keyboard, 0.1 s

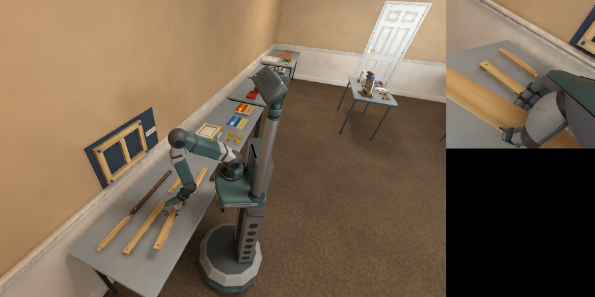R -275 1109 749, -3 94 -33, -99 2 16, 36, tips 14 18 124, 22 69 125, 5 68 126. Base. Camera 1268, 3 61 79, 100 -4 0

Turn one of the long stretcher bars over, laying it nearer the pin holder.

> d4 r1 w5 i5 q6 l2 x15
